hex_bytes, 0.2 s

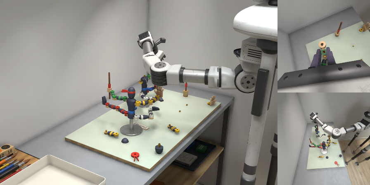R 130 656 1960, 40 81 43, 73 0 -68, 18. Base. Camera 866, 0 38 92, 100 -1 0

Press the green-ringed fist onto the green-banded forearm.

7E07FA7F97F57FD7F7FFF800800800
